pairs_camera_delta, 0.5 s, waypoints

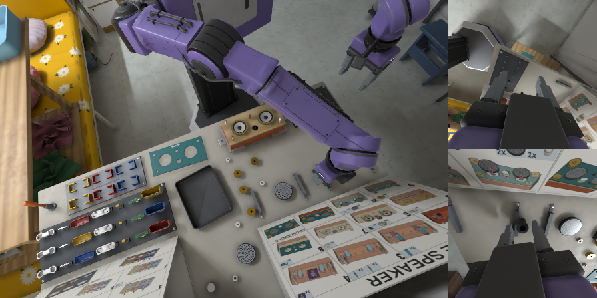R 286 74 630, 11 36 93, -81 57 -12, 40. L 372 -204 622, 11 36 93, 58 74 -35, 63. Base. Camera 685, -11 -36 -93

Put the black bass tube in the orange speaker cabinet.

R: position x=+0 y=+1 z=+4 rotation rx=-0.1 ry=+0.1 rz=+0.0 grip=-40 | L: position x=+0 y=+0 z=+0 | base forward=+0 left=+0 turn_left=+0.0
